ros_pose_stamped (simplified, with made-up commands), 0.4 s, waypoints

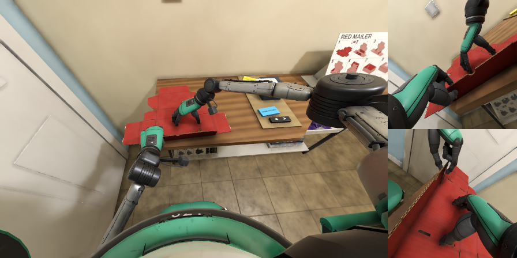R 505 -20 836, 2 0 -100, 1 100 0, 96, tips 15 -7 124, 21 101 125, 3 108 125, -13 102 122, -28 101 104. L 406 93 870, 47 1 -88, -88 -2 -47, 0, tips 15 -38 123, 16 -59 124, 7 -45 63, -10 -42 57, -22 -41 51. Base. Head -6 49. Camera 111 -8 1327, 58 -6 -81, -10 -100 1
right_pose: {position: {x: 0.5047, y: -0.0205, z: 0.8362}, orientation: {x: 0.003, y: 1.000, z: 0.000, w: 0.009}}
right_gripper: {position: 0.0960}
right_thumb: {thumb_x: 0.0148, thumb_y: -0.0074, thumb_z: 0.1243}
right_index: {index_x: 0.0211, index_y: 0.1008, index_z: 0.1254}
right_middle: {middle_x: 0.0027, middle_y: 0.1082, middle_z: 0.1247}
right_ring: {ring_x: -0.0125, ring_y: 0.1018, ring_z: 0.1216}
right_little: {little_x: -0.0282, little_y: 0.1013, little_z: 0.1040}
left_pose: {position: {x: 0.4065, y: 0.0929, z: 0.8696}, orientation: {x: -0.693, y: 0.680, z: -0.167, w: 0.173}}
left_gripper: {position: 0.0000}
left_thumb: {thumb_x: 0.0154, thumb_y: -0.0383, thumb_z: 0.1226}
left_index: {index_x: 0.0159, index_y: -0.0586, index_z: 0.1238}
left_middle: {middle_x: 0.0066, middle_y: -0.0446, middle_z: 0.0631}
left_ring: {ring_x: -0.0097, ring_y: -0.0417, ring_z: 0.0566}
left_little: {little_x: -0.0218, little_y: -0.0413, little_z: 0.0512}
base: {forward: 0.0000, left: 0.0000, turn_left: 0.000}
head: {pan: -0.098, tilt: 0.861}

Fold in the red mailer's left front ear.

right_pose: {position: {x: 0.5021, y: -0.0217, z: 0.8257}, orientation: {x: 0.000, y: 1.000, z: -0.018, w: 0.003}}
right_gripper: {position: 0.0956}
right_thumb: {thumb_x: 0.0151, thumb_y: -0.0071, thumb_z: 0.1240}
right_index: {index_x: 0.0211, index_y: 0.1015, index_z: 0.1254}
right_middle: {middle_x: 0.0047, middle_y: 0.1044, middle_z: 0.1266}
right_little: {little_x: -0.0282, little_y: 0.1014, little_z: 0.1042}
left_pose: {position: {x: 0.4080, y: 0.0978, z: 0.8725}, orientation: {x: -0.693, y: 0.680, z: -0.167, w: 0.172}}
left_thumb: {thumb_x: 0.0154, thumb_y: -0.0378, thumb_z: 0.1226}
left_index: {index_x: 0.0160, index_y: -0.0592, index_z: 0.1239}
left_middle: {middle_x: 0.0066, middle_y: -0.0446, middle_z: 0.0633}
left_ring: {ring_x: -0.0093, ring_y: -0.0414, ring_z: 0.0558}
left_little: {little_x: -0.0213, little_y: -0.0411, little_z: 0.0513}
base: {forward: 0.0000, left: -0.0001, turn_left: 0.000}
